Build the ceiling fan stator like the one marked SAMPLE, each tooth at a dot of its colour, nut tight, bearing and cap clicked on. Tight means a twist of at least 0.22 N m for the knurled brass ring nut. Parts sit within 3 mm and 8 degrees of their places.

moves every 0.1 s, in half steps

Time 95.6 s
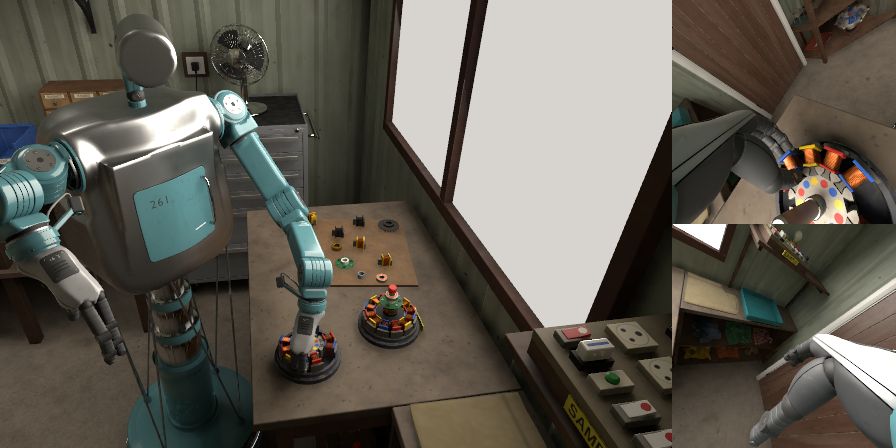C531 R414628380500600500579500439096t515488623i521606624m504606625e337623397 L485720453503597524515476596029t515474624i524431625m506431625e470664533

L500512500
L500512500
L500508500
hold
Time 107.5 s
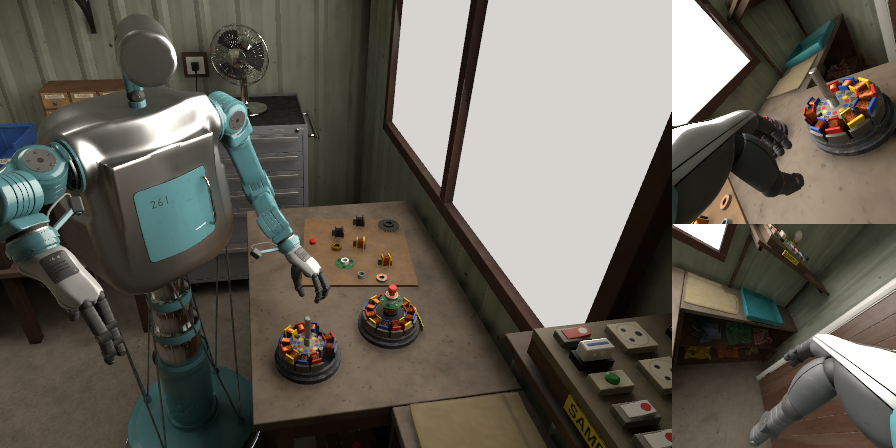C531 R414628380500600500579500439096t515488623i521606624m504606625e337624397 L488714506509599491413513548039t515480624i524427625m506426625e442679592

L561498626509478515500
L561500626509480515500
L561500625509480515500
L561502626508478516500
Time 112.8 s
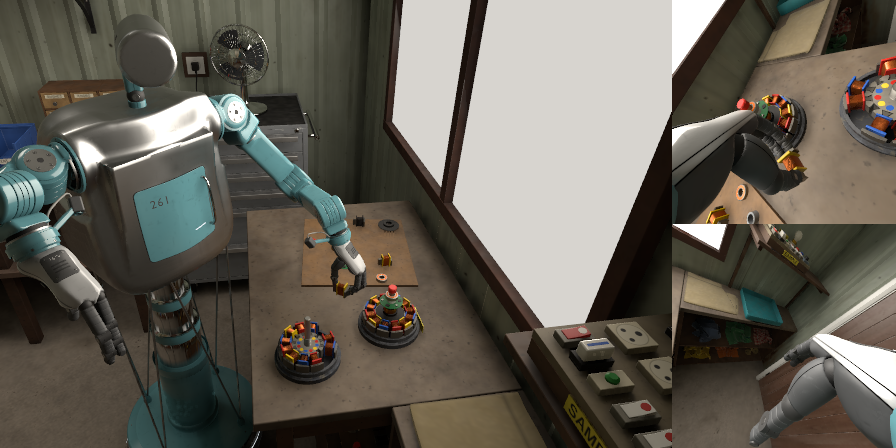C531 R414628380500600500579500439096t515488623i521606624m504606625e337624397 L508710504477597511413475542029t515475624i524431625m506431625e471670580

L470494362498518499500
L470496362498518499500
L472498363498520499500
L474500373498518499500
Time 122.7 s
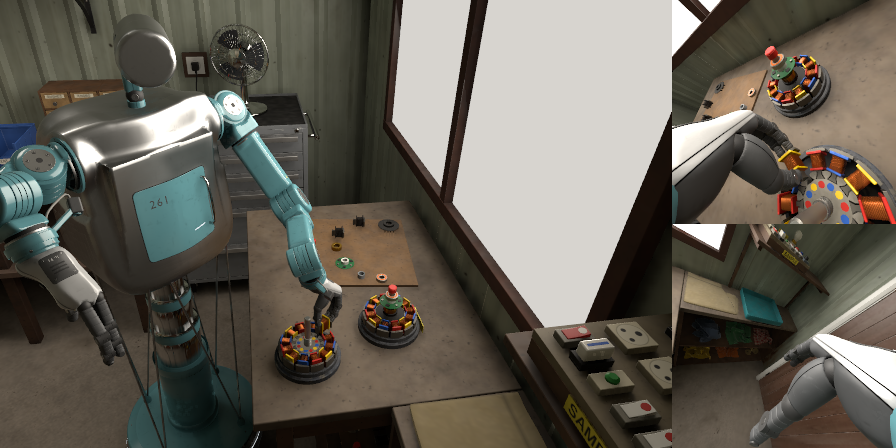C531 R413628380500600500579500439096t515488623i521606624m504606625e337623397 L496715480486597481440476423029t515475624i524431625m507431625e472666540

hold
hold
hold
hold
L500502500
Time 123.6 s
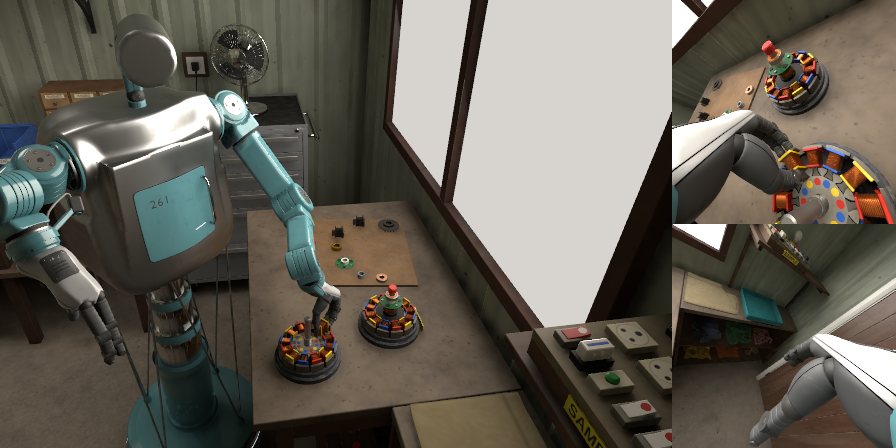C531 R414628380500600500579500439096t515488623i521606624m504606625e337624397 L496717479486597480440475424029t515475624i524431625m507431625e473665540

L500510500e501500503
L500512500e501500503
L500512500
L500510500
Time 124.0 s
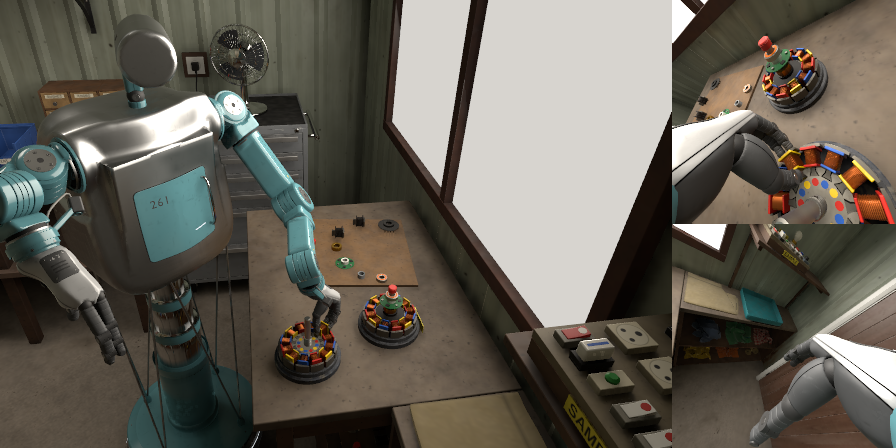C531 R414628380500600500579500439096t515488623i521606624m504606625e337624397 L496719479486597480440476424029t515475624i524431625m507431625e473665540

L500510500
L500512500
L500510500
L500506500
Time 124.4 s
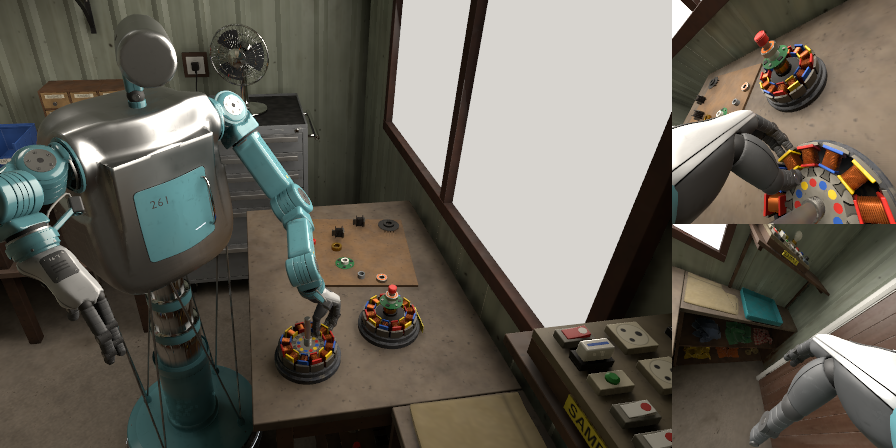C531 R414628380500600500579500439096t515488623i521606624m504606625e337624397 L496722479486597480440475424029t515475624i524431625m507431625e472666540

hold
hold
Lt501489497i500505499m499505498
L500496500t500497500i500502500m500501500e510492502
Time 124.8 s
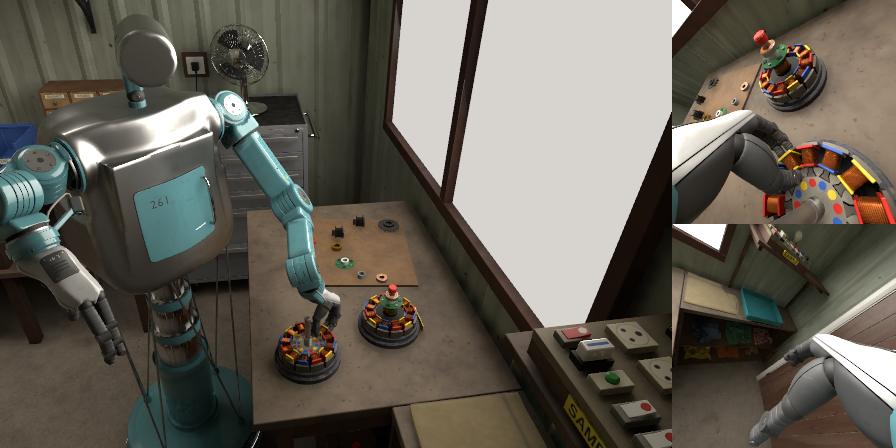C531 R414628380500600500579500439096t515488623i521606624m504606625e337624397 L496722479486597480440475424029t515475624i524431625m506431625e472666540

L501484503t500501500i500499500m500499500e519486506
L503472508t500501500i500499500m500499500e519488512
L510466528500496500500t500502500i500498500m500498500e519494527
L520466551503494499500t500503500i500497500m500497500
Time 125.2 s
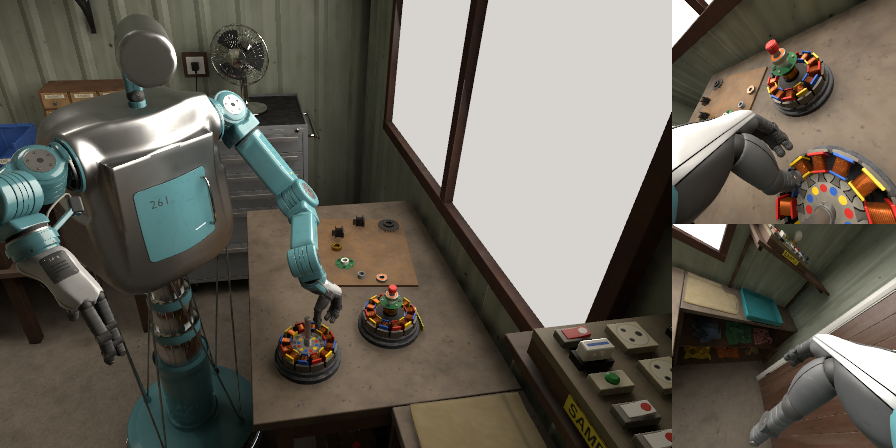C531 R414628380500600500579500439096t515488623i521606624m504606625e337624397 L498716483486597480441476423033t515477624i524429625m506429625e476664543

L532478580505492498500t500507500i500493500m500493500
L540492603505490498500t500507500
L546500619505488498500
L548502626505486498500e518488605
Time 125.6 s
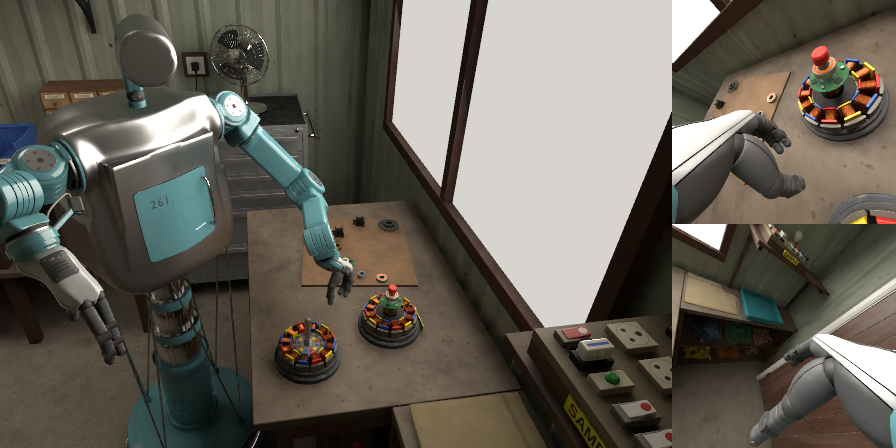C531 R414628380500600500579500439096t515488623i521606624m504606625e337624397 L506714506490598482447479418046t515484624i524423625m506422625e480664561

L549500628505486498500e515478606
L551500629508488497500e508474601
L551500629508488497500e504470597
L551500629507486499500e500464591
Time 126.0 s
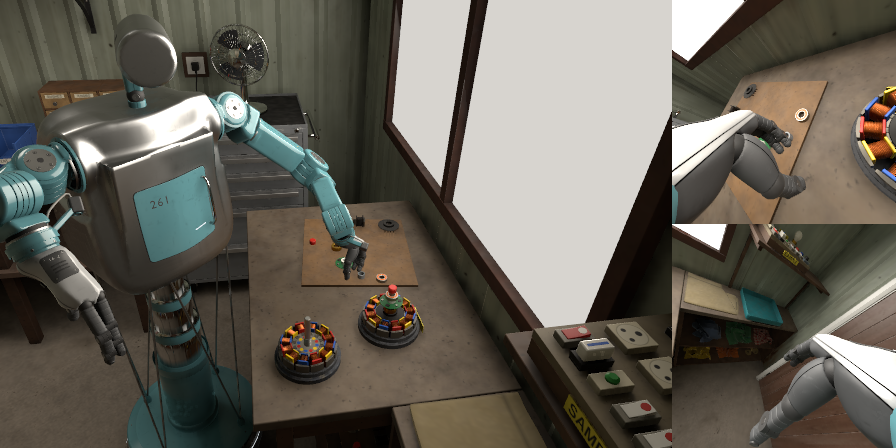C531 R414628380500600500579500439096t515488623i521606624m504606625e337624397 L517714534494599486455484412047t515484624i524422625m506422625e482659583

L551500629505486498500e497458585
L551500629506486496500e496456578
L551500629508486497500e495454569
L551502629507486499500
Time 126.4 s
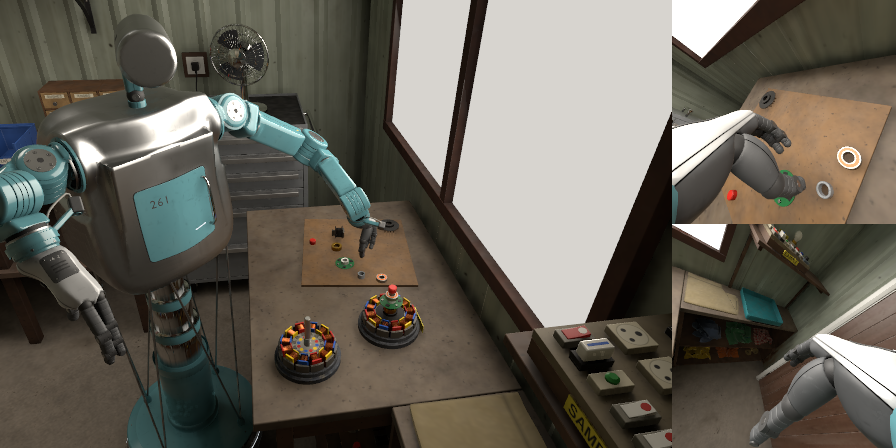C531 R414628380500600500579500439096t515488623i521606624m504606625e337624397 L529714562497599490464489407047t515484624i524422625m506422625e481649600

L551504629507488499500
L551508629507488499500
L552510627508486497500
L552512627508486497500
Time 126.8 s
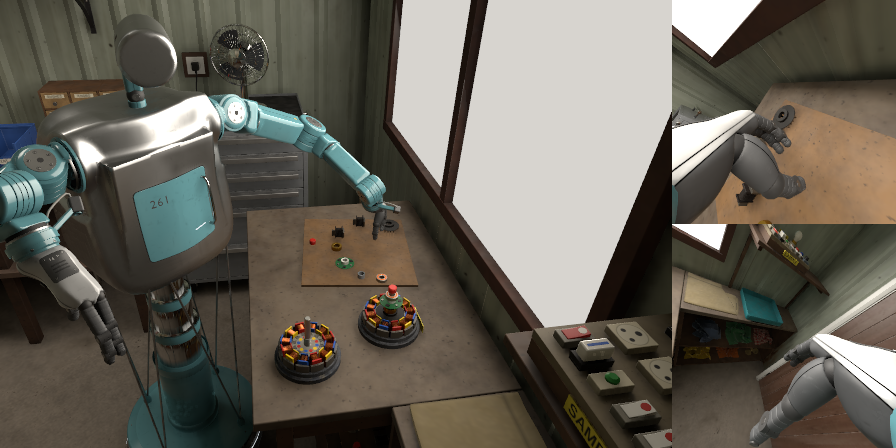C531 R414628380500600500579500439096t515488623i521606624m504606625e337624397 L540716589498600494474494404047t515484624i524422625m506422625e480641609

L550514626507486499500
L549514624505488498500
L544512609505490498500
L534510590505490498500
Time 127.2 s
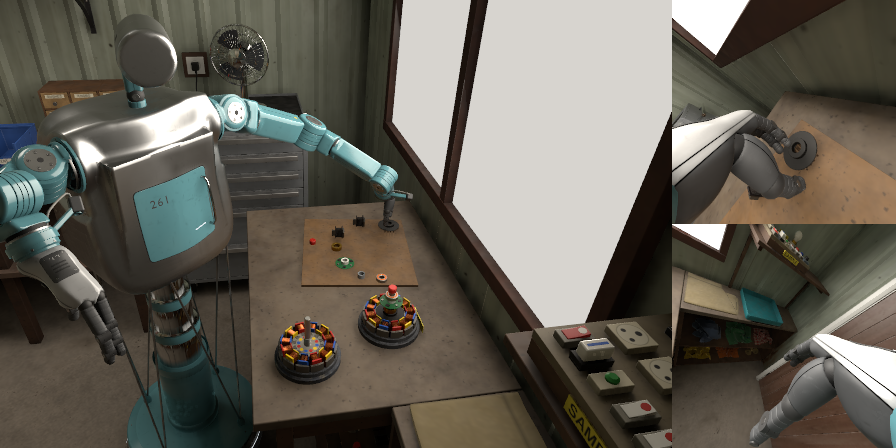C531 R414628380500600500579500439096t515488623i521606624m504606625e337624397 L550719615499600498482498402047t515484624i524422625m506422625e480640609

L523510559505494498500
L514506534505496498500
L507504514503498499500
L503502503
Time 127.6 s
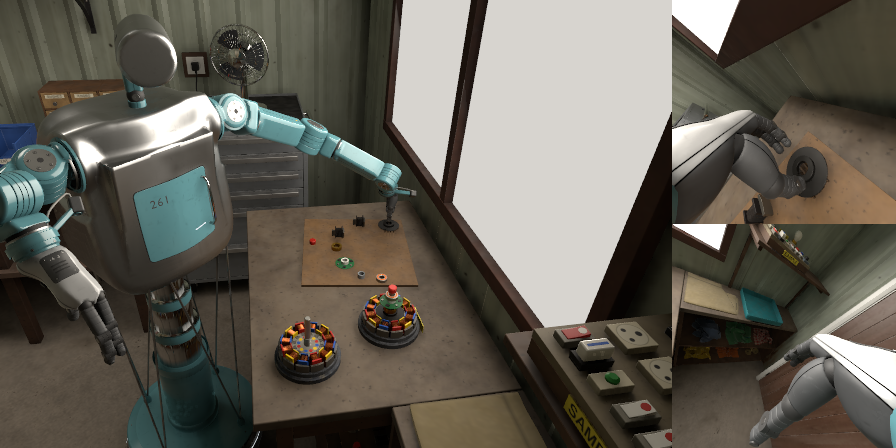C531 R414628380500600500579500439096t515488623i521606624m504606625e337624397 L552720622500600500485500401047t515484624i524422625m506422625e482642606

hold
hold
L498520499
L498538499
L499542497
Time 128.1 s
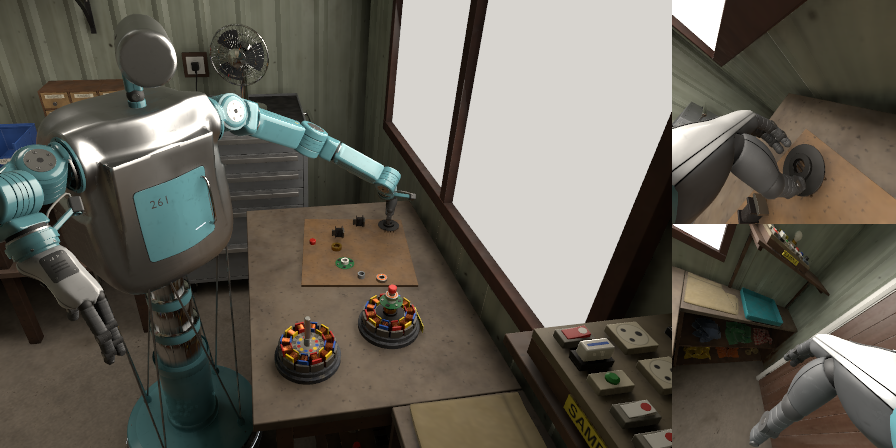C531 R414628380500600500579500439096t515488623i521606624m504606625e337624397 L552724621500600500485500401047t515484624i524422625m506422625e482645603

L501532498
L500518500
hold
hold
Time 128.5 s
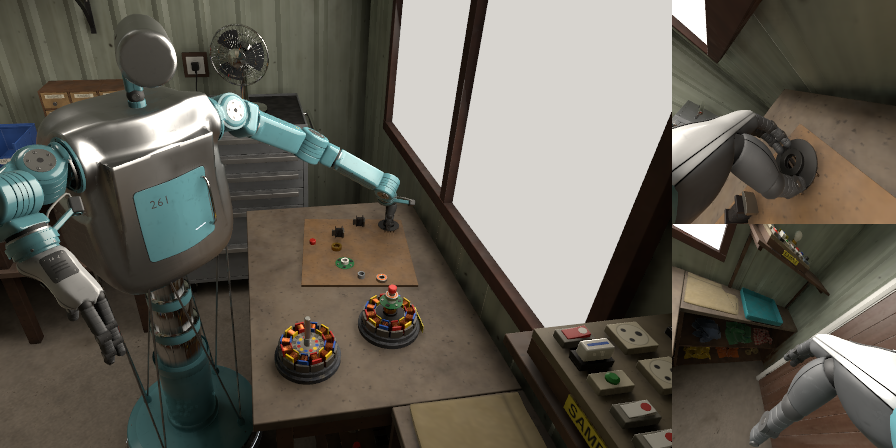C531 R414628380500600500579500439096t515488623i521606624m504606625e337624397 L552728621500600500485500401047t515484624i524423625m506422625e482647600

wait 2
Lt500496500i500503500m500502500
L500502500t500490500i500508500m500508500
Lt500487500i500512500m500512500
Lt500495500i500505500m500505500
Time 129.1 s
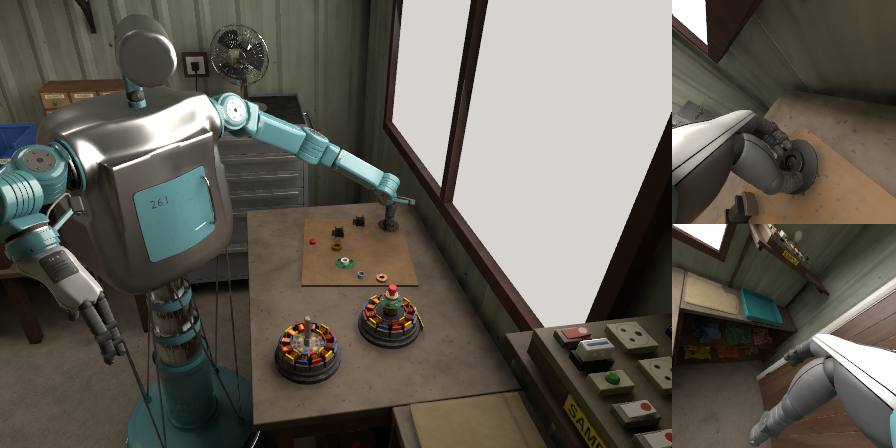C531 R414628380500600500579500439096t515488623i521606624m504606625e337624397 L552728621500600500485500401034t515478625i525429626m506429626e482647600

Lt500498499i499500499m500498499
Lt501495498m500498499
Li499500499
L500500500t501493499i500505500m500504500
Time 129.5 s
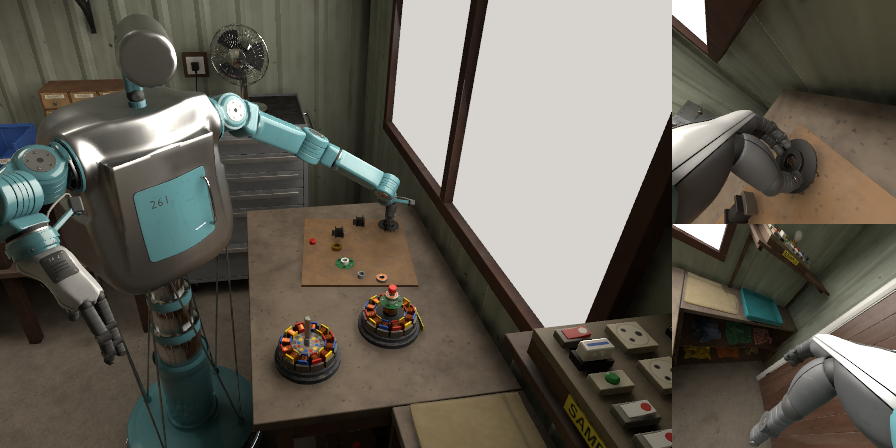C531 R414628380500600500579500439096t515488623i521606624m504606625e337624397 L552728621500600500485500401035t515477624i524427625m506427625e482647600

L499494497500502500500
L495484485500506500500m500504499
L489476469500512500500
L475472440500524500500
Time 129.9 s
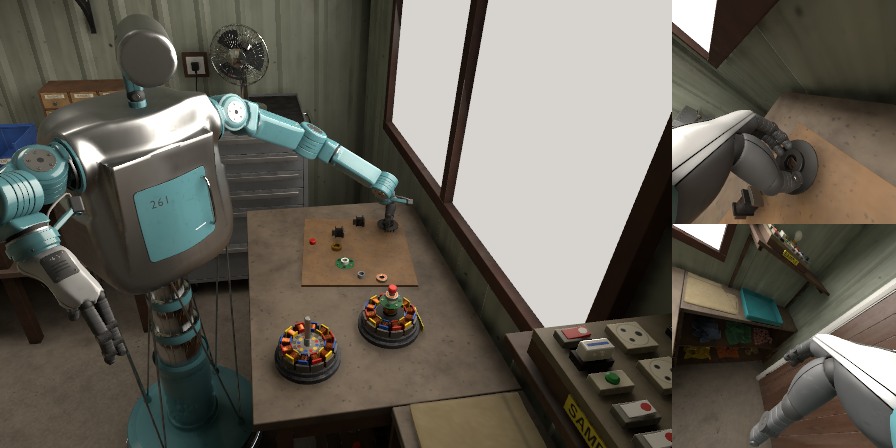C531 R414628380500600500579500439096t515488623i521606624m504606625e337624397 L550725617500600500478500402034t515477624i524429626m506429625e481645605

L461470411500534500500
L451470387499542502500
L446472374499546502500e496466524
L443472371499550502500
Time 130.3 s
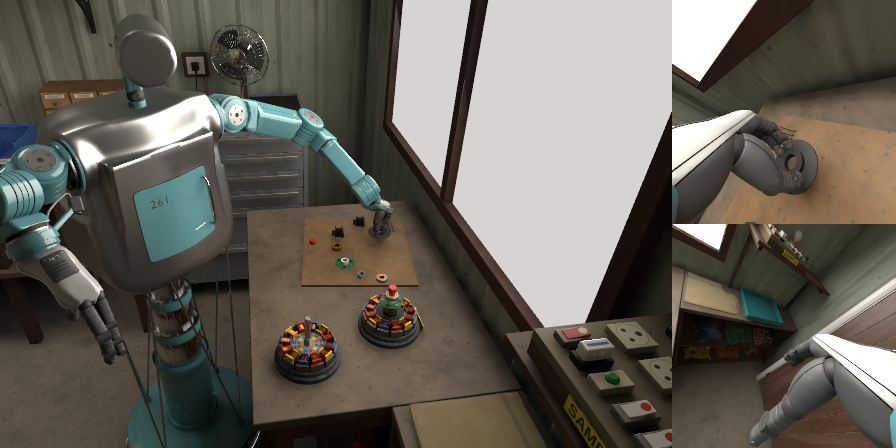C531 R414628380500600500579500439096t515488623i521606624m504606625e337624397 L540719592500600501449501414034t515477624i524429626m506429625e478638613

L445470371499550502500
L445470371499550502500
L446470368499550502500
L445470370499548502500
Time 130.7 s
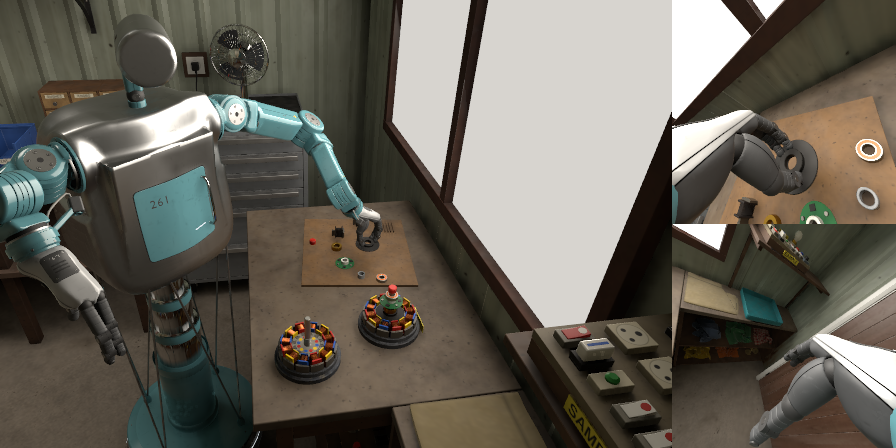C531 R414628380500600500579500439096t515488623i521606624m504606625e337624397 L528712565500600501421500439034t515477624i524429626m506429625e478639612

L445472370497548501500
L447472372498550499500
L447470372500550500500e512540449
L447470372499548502500e517538438
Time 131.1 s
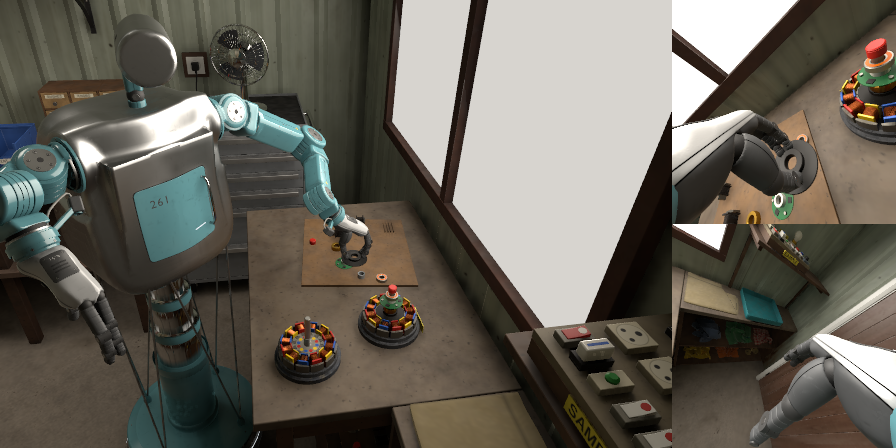C531 R414628380500600500579500439096t515488623i521606624m504606625e337624397 L516705537500600500404500471034t515477624i524429626m506429625e480648603

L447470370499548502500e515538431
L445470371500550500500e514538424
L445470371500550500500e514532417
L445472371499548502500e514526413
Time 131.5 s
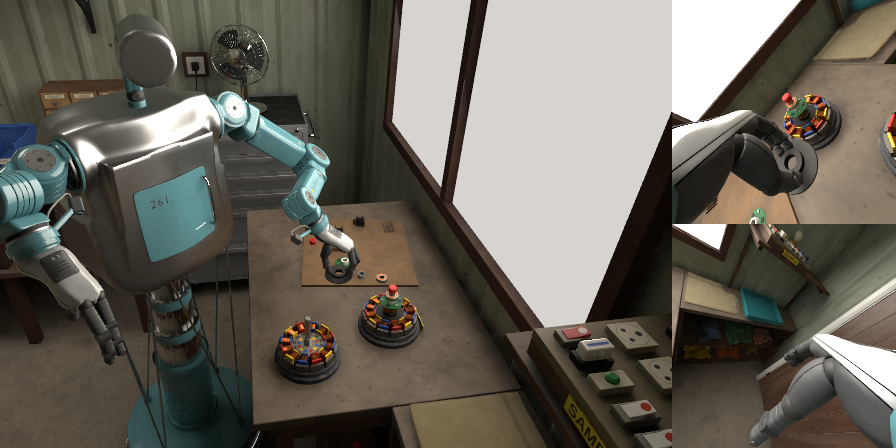C531 R414628380500600500579500439096t515488623i521606624m504606625e337624397 L504699509500600501400500507034t515477624i524429626m506429625e483656587

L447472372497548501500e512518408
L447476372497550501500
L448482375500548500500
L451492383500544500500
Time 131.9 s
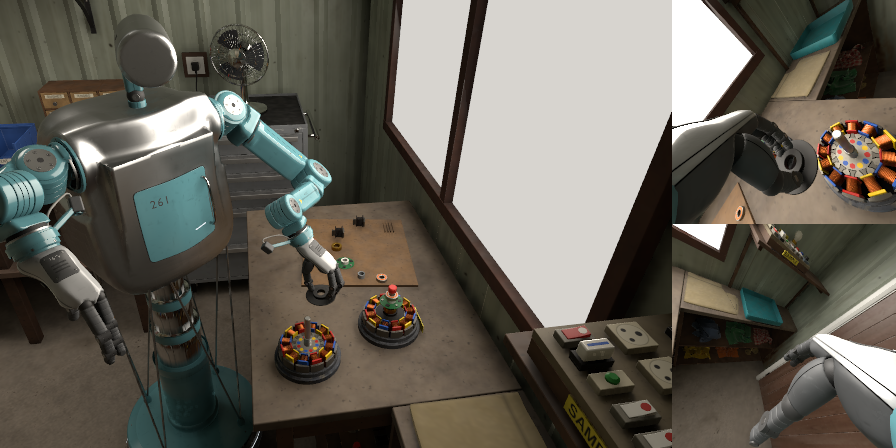C531 R414628380500600500579500439096t515488623i521606624m504606625e337624397 L493695482500600501409500542034t515477624i524429626m506429625e485659566

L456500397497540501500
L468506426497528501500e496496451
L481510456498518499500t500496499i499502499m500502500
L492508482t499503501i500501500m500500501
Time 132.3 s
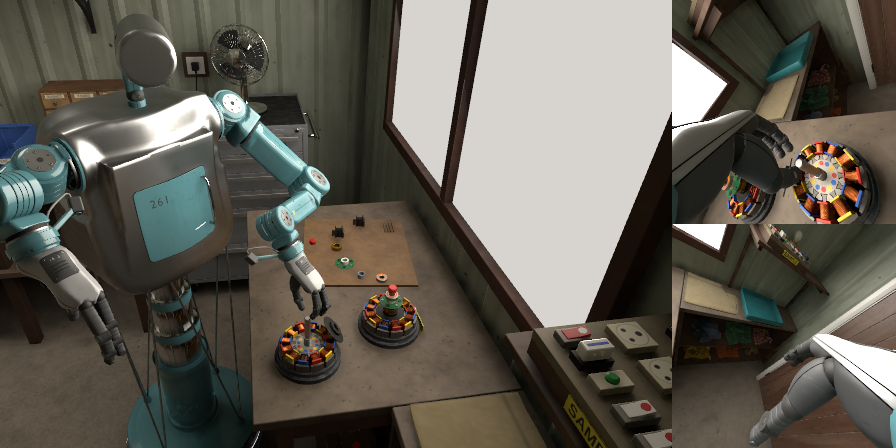C531 R414628380500600500579500439096t515488623i521606624m504606625e337623397 L487696468501600500419500558023t516470623i523433625m506432624e484659554

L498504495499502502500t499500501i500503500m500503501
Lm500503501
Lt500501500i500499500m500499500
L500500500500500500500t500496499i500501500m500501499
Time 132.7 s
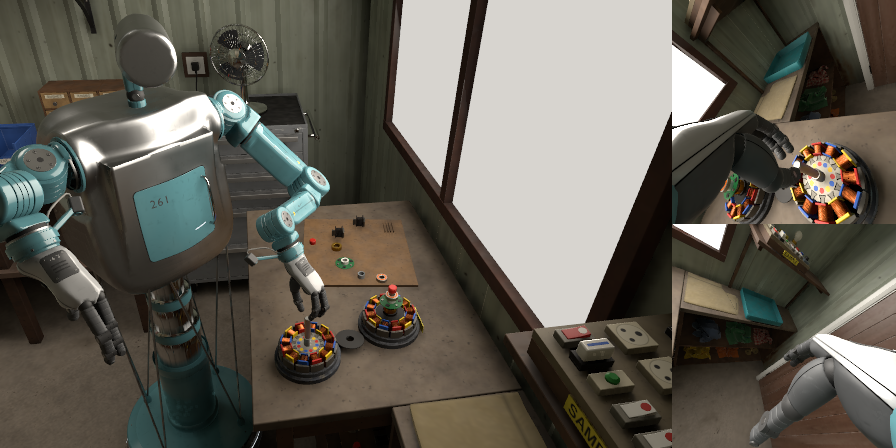C531 R414628380500600500579500439096t515488623i521606624m504606625e337623397 L487696468500600500419500558023t515472624i524434625m506433625e484659553

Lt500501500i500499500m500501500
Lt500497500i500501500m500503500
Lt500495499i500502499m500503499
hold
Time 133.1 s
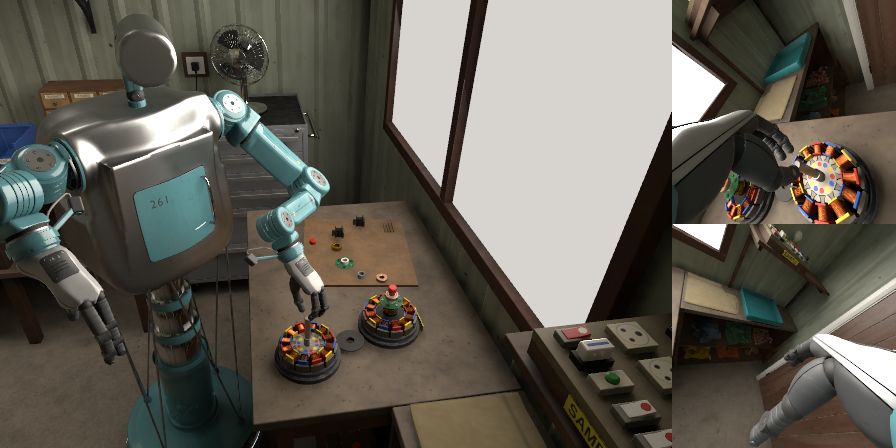C531 R414628380500600500579500439096t515488623i521606624m504606625e337623397 L487696468500600500419500558017t515467623i524436624m506436624e484659553

Li500502500m500502500
L506504502503502497500t500505502i500496502m500495502
L514510508507506494500t500524504i500480504m500478503
L529522514513516488500t500538502i500466502m500465502
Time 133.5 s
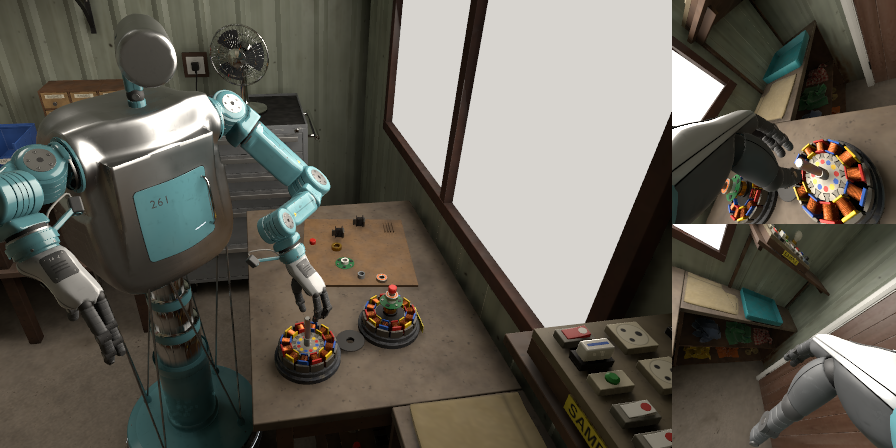C531 R414628380500600500579500439096t515488623i521606624m504606625e337623397 L489697469503600504421500561043t515480626i524423628m506423627e484659554

L545534521520524482500t500536498i500467498m500468499
L564544528528532475500t500523497m500480498
L576552536532538465500
L575556537530538465500i500496499
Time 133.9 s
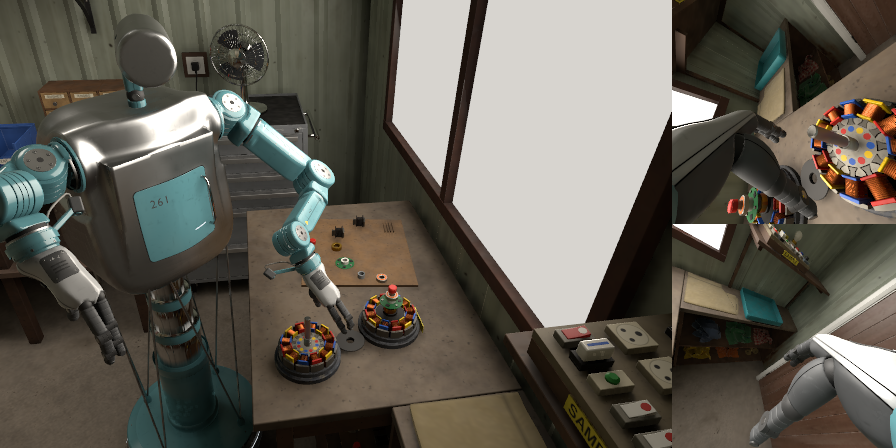C531 R414628380500600500579500439096t515488623i521606624m504606625e337623397 L504707476527594521438500579096t515510624i524398626m506396626e487655557

L564554535524534469500
L546544525516524476500
L528530516509516484500
L514516508504508491500
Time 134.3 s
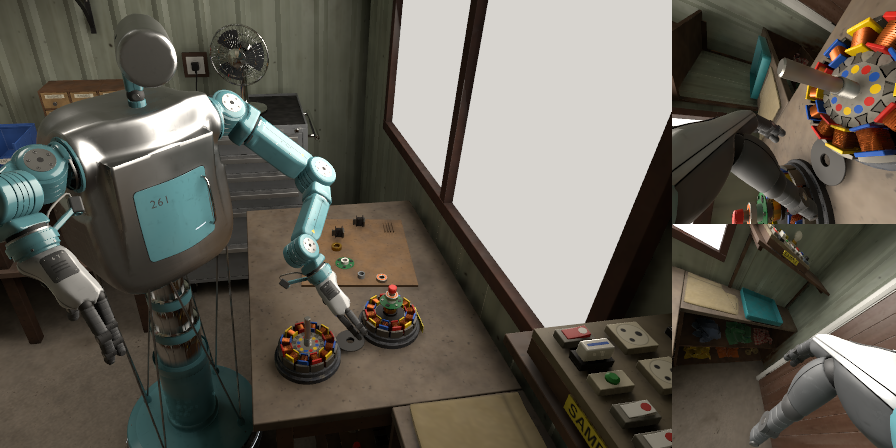C531 R414628380500600500579500439096t515488623i521606624m504606625e337623397 L514715481545586525452500588096t515510624i524396625m506396626e488655561

Le504496500
hold
hold
hold
Li499500500m500502500
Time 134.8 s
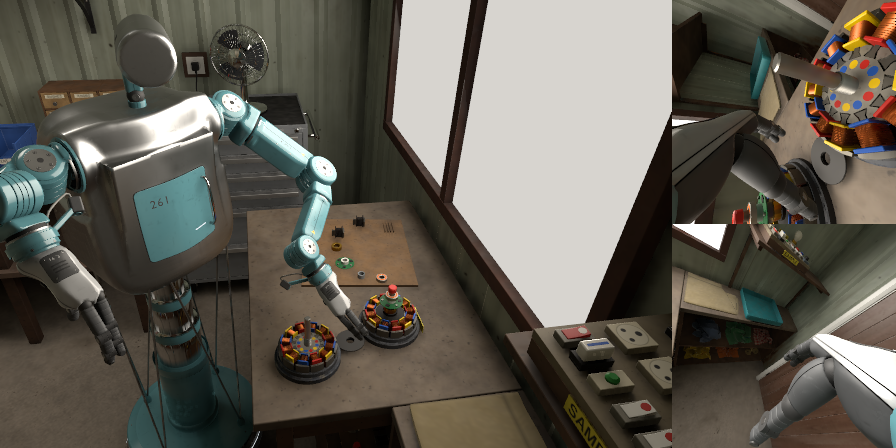C531 R414628380500600500579500439096t515488623i521606624m504606625e337624397 L514715481545586524452500588096t515510624i524396625m506396626e488654561

Li497499500m499523497
Lt500501500i494499499m498544483
Lt500502500i493499499m499552460
Lm501535456
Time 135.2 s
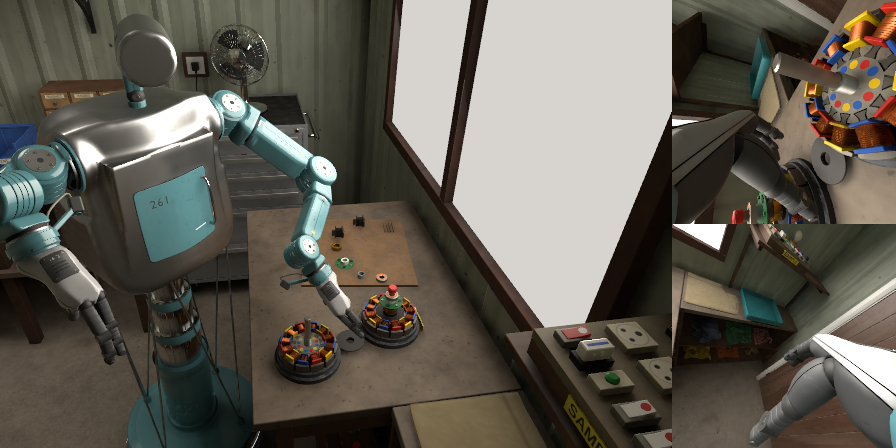C531 R414628380500600500579500439096t515488623i521606624m504606625e337624397 L514715481545586524452500588073t515511623i517398625m505449597e488654561

Lm501514469
Li499497499m501503487
Lm500501495
hold
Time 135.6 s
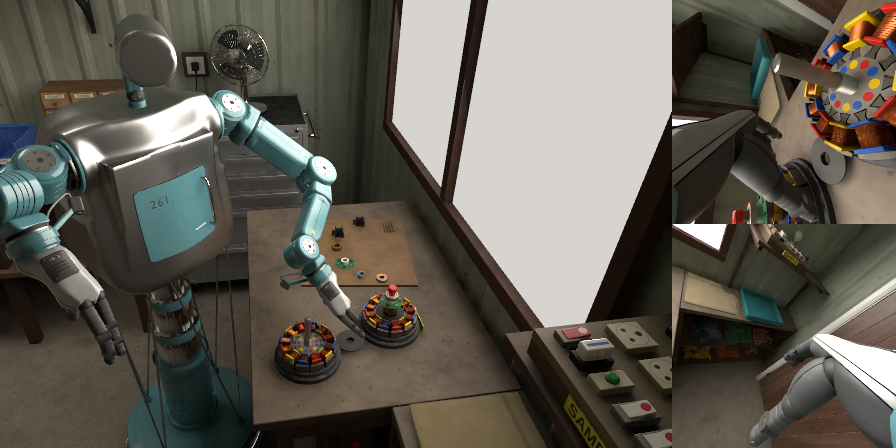C531 R414628380500600500579500439096t515488623i521606624m504606625e337624397 L514715481545586524452500588071t515512623i516395624m506456575e488654561

Lm500500499
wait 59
L500514500t500494502i500501501
L500528500498500499500t500491501i500505501
L500542500t500492501
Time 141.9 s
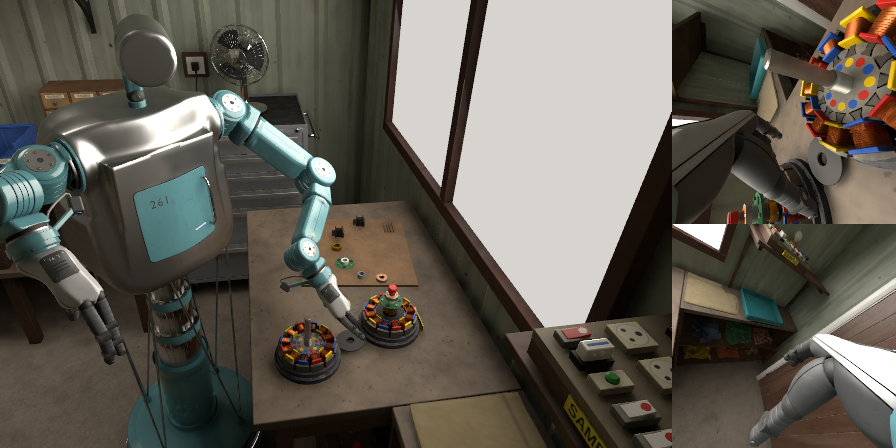C531 R414628380500600500579500439096t515488623i521606624m504606625e337624397 L514718481545586524452501588066t515507624i516397624m506456574e488656561

L500550500t500498500i500505501
L500552500t500496501i500508502m500500499
L500548500t500499500i500504500m501500500
L500536500t500496501i500503501m500500499
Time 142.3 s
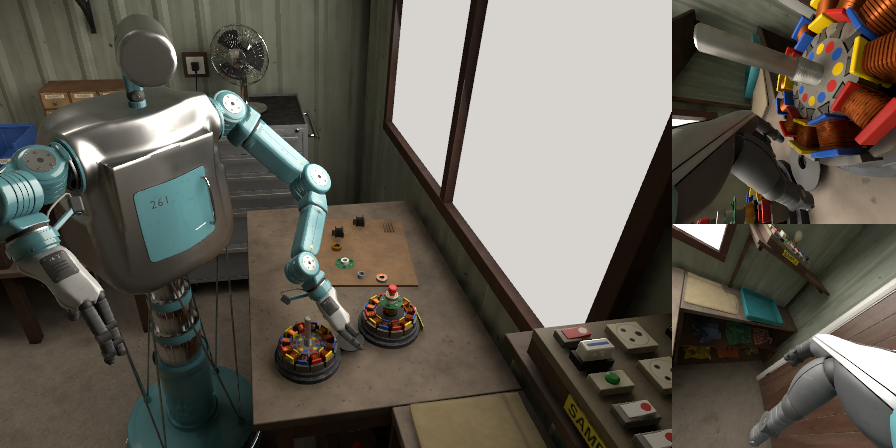C531 R414628380500600500579500439096t515488623i521606624m504606625e337624397 L514729481546586524452501588056t515502625i516405626m506456574e484660559

L497526501t500493501i500505501m500500497
L500514500t500501500i500499500m500500501
L500508500
L500504500m500500502
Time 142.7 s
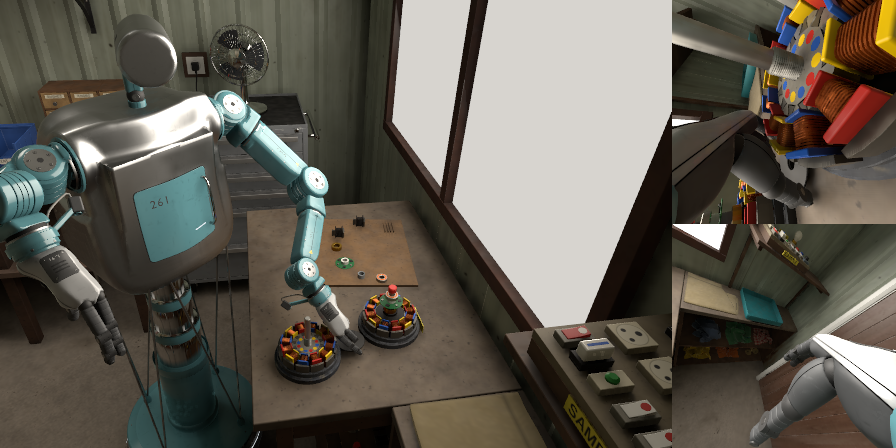C531 R414628380500600500579500439096t515488623i521606624m504606625e337624397 L514733481546586524452501588055t515501625i516405626m506456574e483661558

hold
hold
L499498502498500499500t500499500i500501500
L499498502496500498500t500493500i500506500
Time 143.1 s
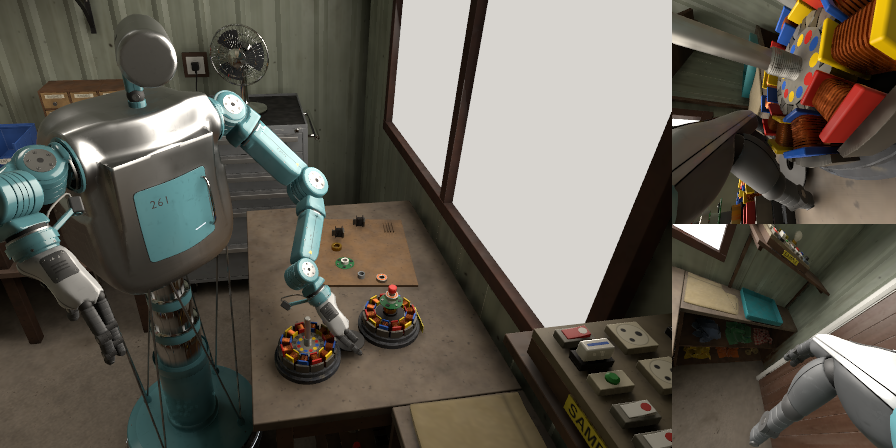C531 R414628380500600500579500439096t515488623i521606624m504606625e337624397 L514733481546586523452502588056t515501625i516405626m506456574e482661558

Lt500490500i500510500
Lt499500500i499500500
Lt500497500i500503500m500500498
Lt500492501i500508501m500500497
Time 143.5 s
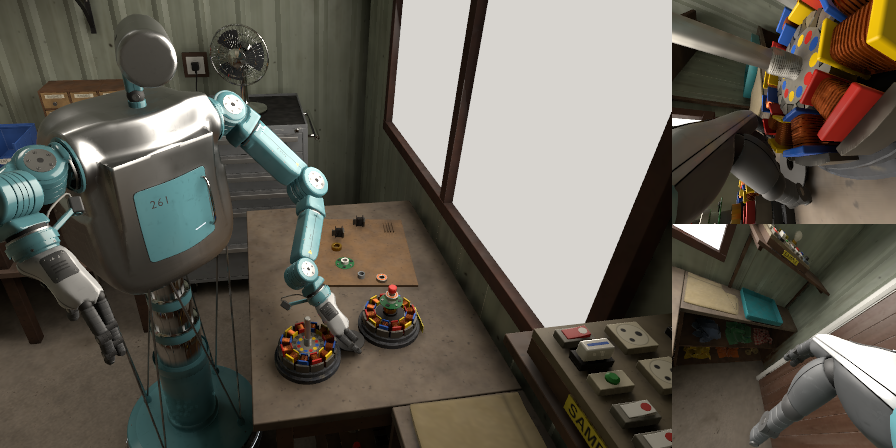C531 R414628380500600500579500439096t515488623i521606624m504606625e337624397 L514733481546586522452503588049t515497625i515410626m506456573e482662559

Lt500489500i500511500m500500497
Lt500490500m500500497
Lm500500497
L500500500t501489500i501510500m500500497
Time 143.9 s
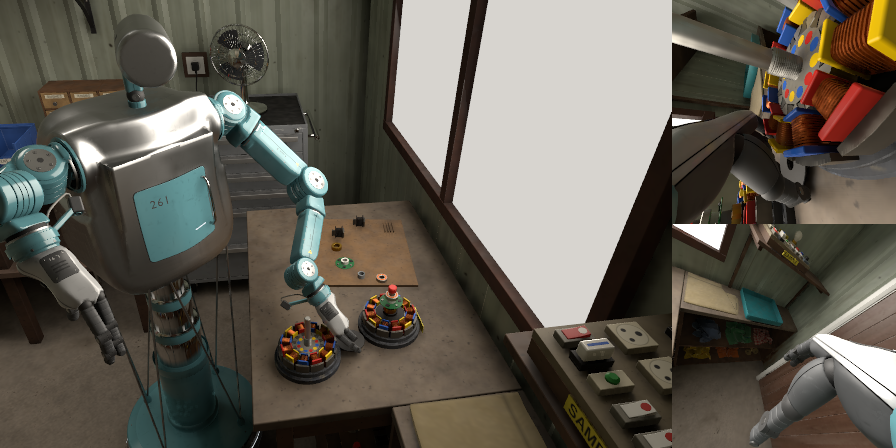C531 R414628380500600500579500439096t515488623i521606624m504606625e337624397 L514733481546586522452503588047t515496625i515411626m506456569e482662559

L500498500m500500497
L502494501m500500497
L502488501t500489500i501511500m500500497
L501482503t501489499i501510499m500500497
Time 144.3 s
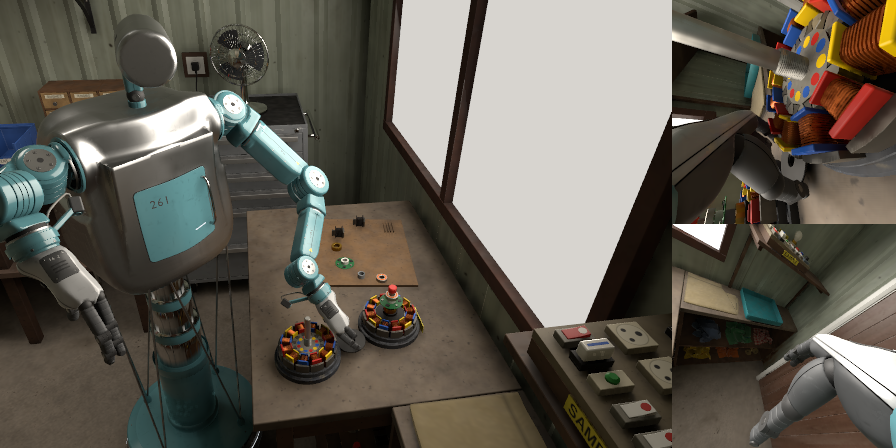C531 R414628380500600500579500439096t515488623i521606624m504606625e337624397 L514731481546586522452503588041t515491625i515415626m506456566e483661559

L500470500m500500497e513484505
L500462500i501511499m500499498e515480506
L500454500e514482508
L500452500t500492500i500509500m500499499e514484508
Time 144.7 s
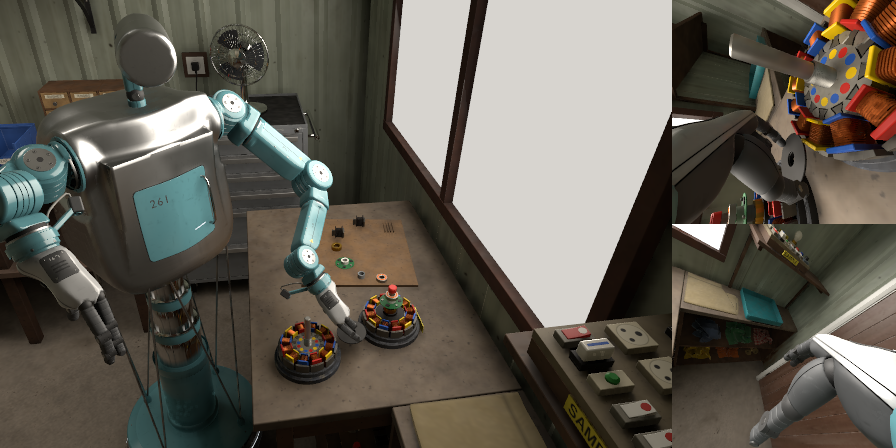C531 R414628380500600500579500439096t515488623i521606624m504606625e337623397 L514722481546586522452503588041t515491625i515415625m506455563e486658561

L501454498t500495500i500506500e515484506
L501460498t500497500i500504500m500500501e511486505
L500474500m500501502e507490503
L500484500i500505500
